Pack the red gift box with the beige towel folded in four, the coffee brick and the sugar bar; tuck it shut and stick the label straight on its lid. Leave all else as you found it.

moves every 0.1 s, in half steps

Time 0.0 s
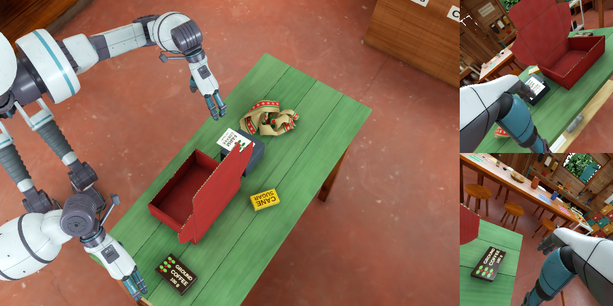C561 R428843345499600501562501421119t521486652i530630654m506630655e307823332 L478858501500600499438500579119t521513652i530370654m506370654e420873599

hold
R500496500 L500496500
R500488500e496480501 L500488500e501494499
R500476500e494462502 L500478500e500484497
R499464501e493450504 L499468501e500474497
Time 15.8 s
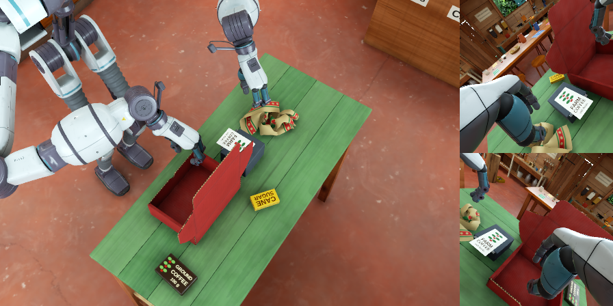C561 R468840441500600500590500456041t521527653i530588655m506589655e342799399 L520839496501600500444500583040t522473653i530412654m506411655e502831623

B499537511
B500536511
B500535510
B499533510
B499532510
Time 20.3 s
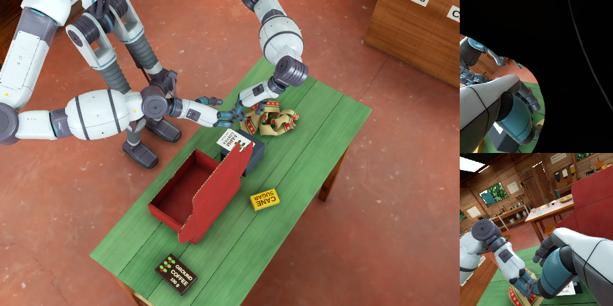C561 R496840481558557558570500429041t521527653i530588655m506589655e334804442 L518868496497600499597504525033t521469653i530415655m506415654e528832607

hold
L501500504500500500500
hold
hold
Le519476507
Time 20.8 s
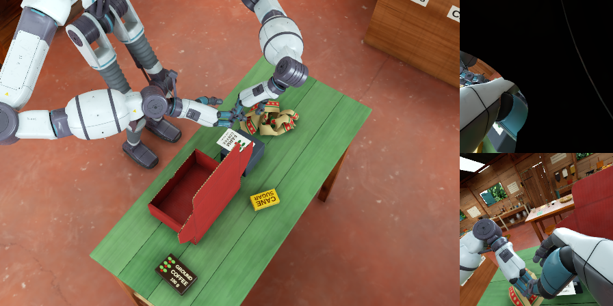C561 R496840481558557558570500429041t521527653i530588655m506589655e334804442 L518868496497600499597503525033t521469653i530415655m506415654e528832607

Le536452514
Le540442512
Le537442512
Le535440509
L501500499e534438508
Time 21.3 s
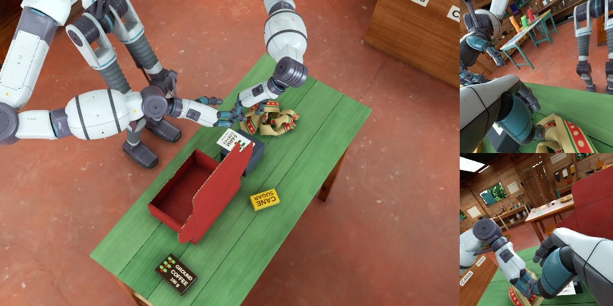C561 R496840481558557558570500429041t521527653i530588655m506589655e334804442 L518868496497600500597503525033t521469653i530415655m506415654e538817610

L503500500e531438505
Le527438503
Le524436500
Le521436497
L500500500e520438496
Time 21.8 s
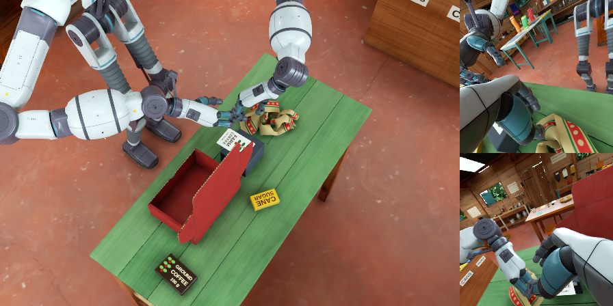C561 R496840481558557558570500429041t521527653i530588655m506589655e334804442 L518868496497600500597503525033t521469653i530415655m506415654e545800609

L501498499499500501500e517438493
L503498500e510458496
Le503482500
hold
hold
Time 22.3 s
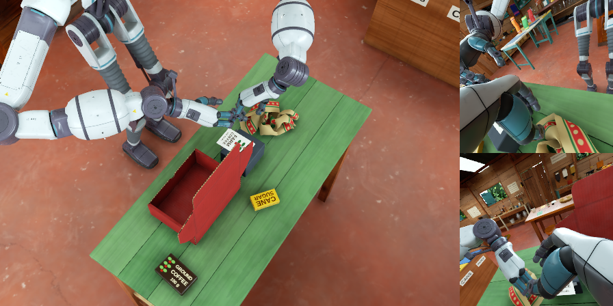C561 R496840481558557558570500429041t521527653i530588655m506589655e334803442 L518868496497600499597503525033t521469653i530415655m506415654e547791608

hold
L497526500500494500500
L497550500500490500500
L497564503500490500500
L497558500500490500500e494524505
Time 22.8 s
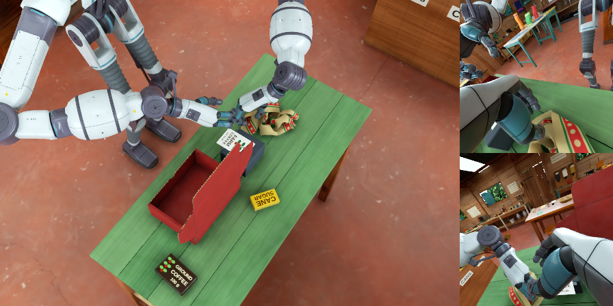C561 R496840481558557558570500429041t521527653i530588655m506589655e334804442 L518877496497600499595504530033t521469653i530415655m506415654e546796609

L496548501e496518501
L499536501499498499500e494516500
L500532500e494516500
L500528500e495514497
L499522501
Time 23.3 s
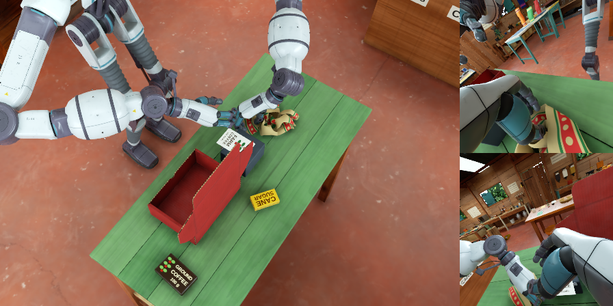C561 R496840481558557558570500429041t521527653i530588655m506589655e334803442 L517885496497600499594503533033t521469653i530415655m506415654e545800608

hold
hold
Lt500499500
Li500503499m500501500
L500514503t500496500i500506500m500504500
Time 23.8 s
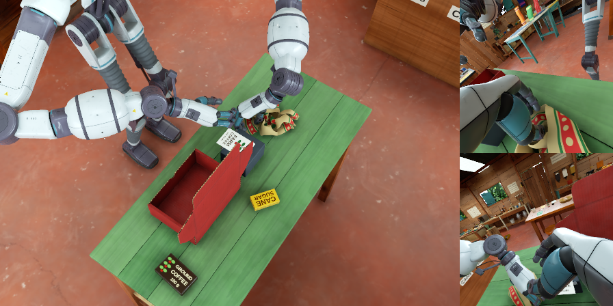C561 R496840482558557558570500429041t521527653i530588655m506589655e334804442 L517885496498600499594502533033t521469653i530416655m506416654e545800608

L499508501
L500506500t500501500i500504500m500504500
L500506500500500503500i500506500m500504500
Li500506500m500504500
Li500505500m500504500
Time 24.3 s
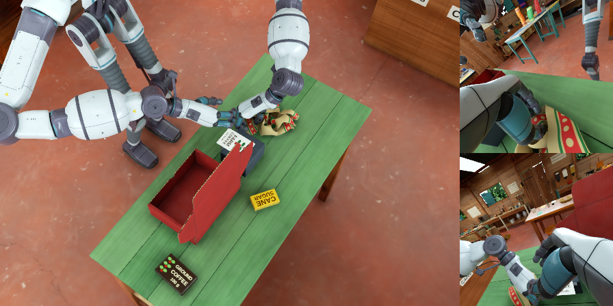C561 R496840481558557558570500429041t521527653i530588655m506589655e334804442 L517885496497600499594503533024t521469653i530425655m506422654e545800609

Li500506500m500504501
Li500506500m500504501
Li500506500m500505500
Li500507499m500506499
Li500507500m500506500
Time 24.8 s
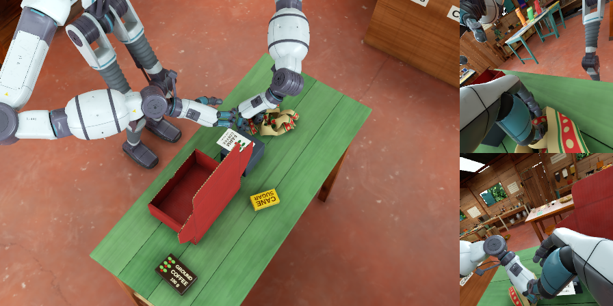C561 R496840481558557558570500429041t521527653i530588655m506589655e334804442 L517885496497600499594503533017t521469653i530433655m506429655e545800609

Li500506500m500505500
Li500505499m500505500
Lm500505500
Lm500505500
Lt501493500i500501500m500501499
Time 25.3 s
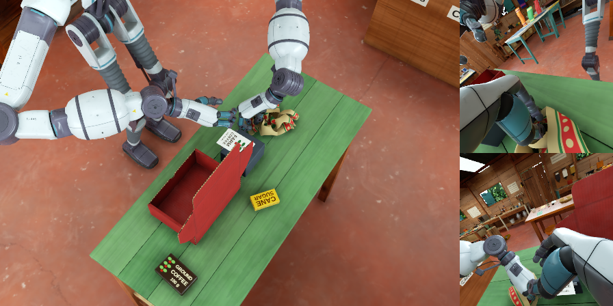C561 R496840481558557558570500429041t521527653i530588655m506589655e334804442 L517885496497600499594503533007t521468653i529444653m506437654e545800609

Lt502481496i500507497m500504497
Lt503470491i499514493m500507495
Lt503469489i499516492m501510495
Lt503471490
Lt503471490
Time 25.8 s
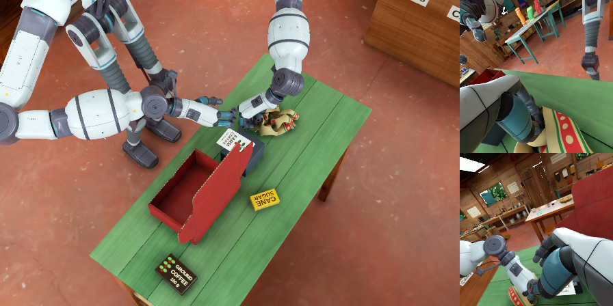C561 R496840481558557558570500429041t521527653i530588655m506589655e334804442 L517886496497600499594503533000t521461652i529443653m507443651e545800609

Lt503470490m500506498
hold
Lm500507497
Lt504470489
L499500501
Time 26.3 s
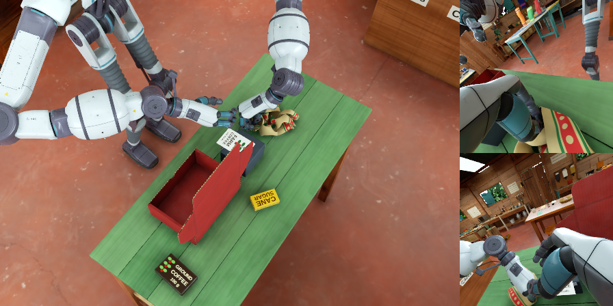C561 R496840481558557558570500429041t521527653i530588655m506589655e334804442 L517886496497600499594503533000t521460652i529442653m506443652e545800609

L501482504
L505462506
L509448508t504470489e512470513
L509448510e512468513
L509448510e510472515
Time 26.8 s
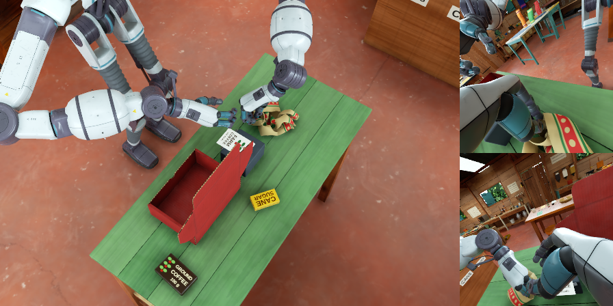C561 R496840481558557558570500429041t521527653i530588655m506589655e334803442 L519876498497600499594503533000t521460652i529442653m506443652e547795612

L512448511501496501500e510472520
L516444515501480501500e514468541
L522442518501462501500e517464562
L527438524500452500500e518460575
L528436526500448500500t504470489e515454580
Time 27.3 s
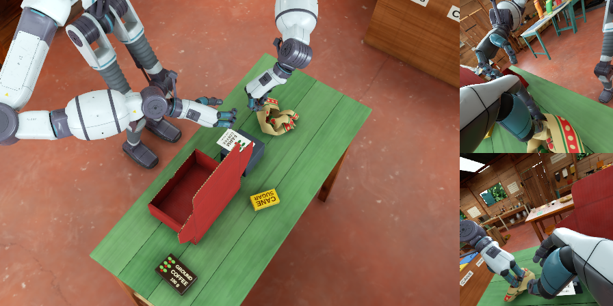C561 R496840481558557558570500429041t521527653i530588655m506589655e334804442 L524860502498600499584503555000t521460652i529442653m506443652e551785624

L529434527500446500500e511450579
R503502503 L531434526499444501500e507446577
R520502517 L531434526499444501500e504444574
R542502532 L531434526500446500500e502442565
R561504545 L531434526500446500500e499440559
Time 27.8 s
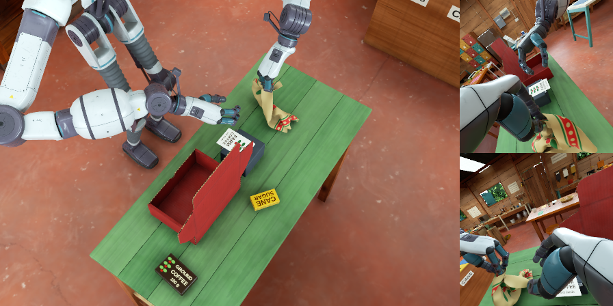C561 R500840485558557558571500429041t521527653i530588655m506589655e339809442 L532842510498600499545502589000t520459652i529442653m506443652e553770644

R570504553e582568511 L532434525500446500500e495440555
R572504554e585566515 L531434526500446500500e492444552
R562504549e577556518 L531432526500446500500e492448545
R536504532500502500500e547534511 L529434527500444500500e490456540
L530434525501444499500e491460532
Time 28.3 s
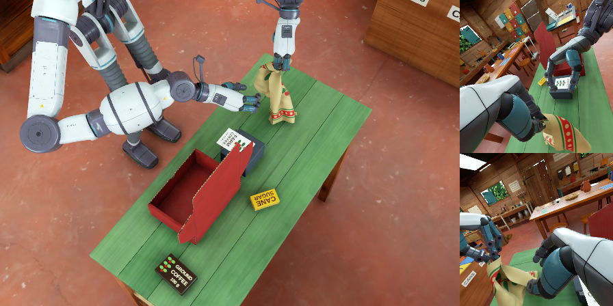C561 R517841498558557558570500429041t521527653i530588655m506589655e359823446 L541824517499600498495502600000t520459652i529442653m506443652e551756658

R499498499 L530434525501446499500e491462526
L530432525501446499500e492462521
L531434526501444499500e493466514
L531434523501444499500e494462505
L532436525503446500500
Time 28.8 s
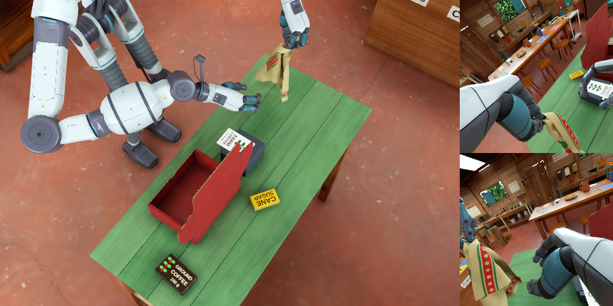C561 R517841497558557558570501429041t521527653i530588655m506589655e359824446 L550807524500600499446501584000t520459652i529442653m505443652e549746663

L528436523503450500500
L516464515503468500500
L505486503
hold
L501502499501500499500
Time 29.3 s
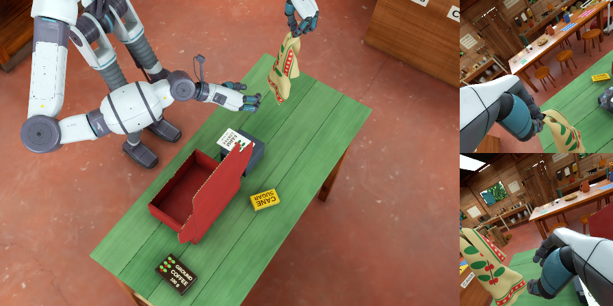C561 R517841497558557558570500429041t521527653i530588655m506589655e359823446 L554798527500600499428500569000t520459652i529442653m505443652e548742663

hold
R500500500 L499500501
hold
hold
hold
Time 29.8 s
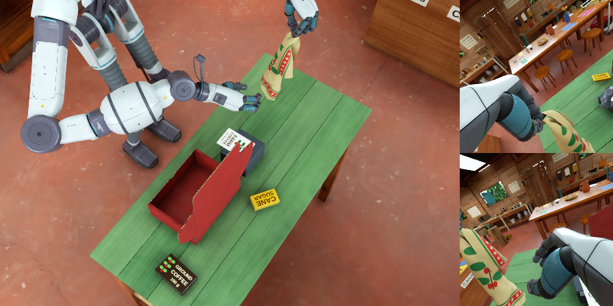C561 R517841497558557558570500429041t521527653i530588655m506589655e359823446 L554798527500600500427500569000t520459652i529442653m505443652e548741662

R499500501 L499500501
hold
hold
R500500500
hold
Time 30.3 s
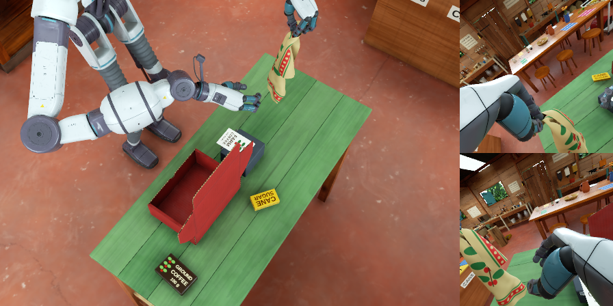C561 R516841497558557558570500429041t521527653i530588655m506589655e359823446 L553798528500600500428500569000t520459652i529442653m505443652e548741663

hold
hold
hold
hold
hold
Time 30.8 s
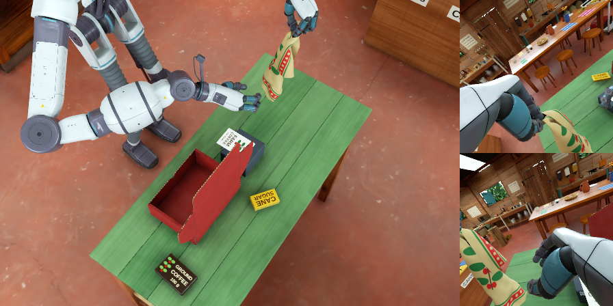C561 R517841497558557558570500429041t521527653i530588655m506589655e359823446 L553798528500600500428500569000t520459652i529442653m505443652e548741663

hold
hold
hold
hold
hold
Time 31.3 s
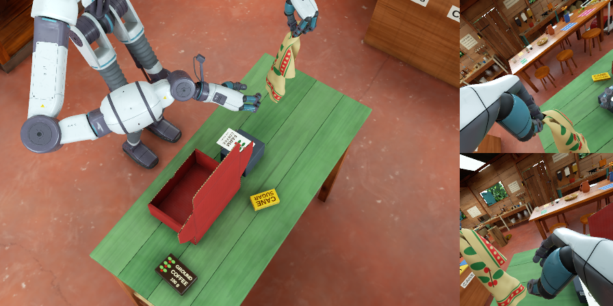C561 R517841497558557558570500429041t521527653i530588655m506589655e359823446 L553798528500600500428500569000t520459652i529442653m505443652e548741663

hold
hold
hold
hold
hold
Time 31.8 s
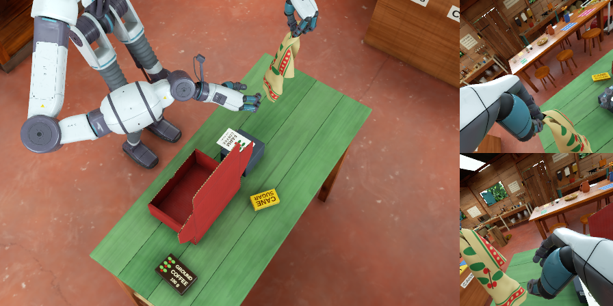C561 R517841497558557558570500429041t521527653i530588655m506589655e359823446 L553798528500600500428500569000t520459652i529442653m505443652e548741663

hold
hold
hold
hold
R518498490496520493500 L509500489500488500500
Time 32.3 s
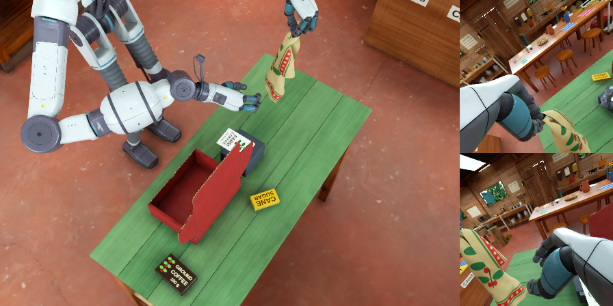C561 R517841497558557558570500429041t521527653i530588655m506589655e359823446 L553798528500600500428500569000t520459652i529442653m505443652e548741663

R534494478492542485500 L517500480500476500500
R543496473493552483500 L521502476501472501500e507486457
R547492472491554481500e558612587 L521498476500472500500t505471489e504482454
R550492472491552481500e569600591 L521498479501470499500
R554488471493552483500e581588594 L520500480501470499500
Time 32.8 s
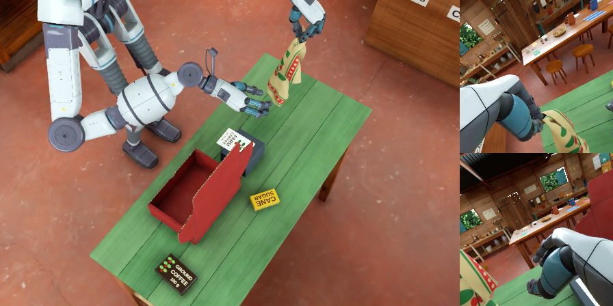C561 R529839489584550523534487407041t521527653i530588655m506589655e370849465 L559798522499600500413500549000t520459652i529442653m505443652e550738651

R560490466494548484500e591572588 L520500477500472497500
R568488462492544485500e599554578 L520502477500472497500
R572490461492544485500e604540576 L520504477500472500500
R572488466492540485500e605526570 L521498476500472500500
R553496491495528491500e579518556 L521500479501472499500
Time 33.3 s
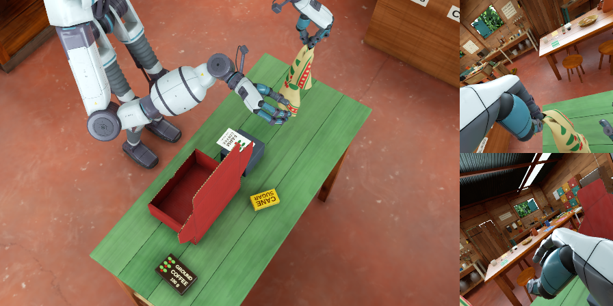C561 R547835477591538485493479402041t521527653i530588655m506589655e396862485 L564798516500600500403500524000t520459652i529442653m505443652e550736639

R531504518499516496500e550514541 L518502478501472499500
R516504534 L517498477501472499500
R509506540499502499500 L517496480500474497500
R504508529 L511500488499484499500
hold
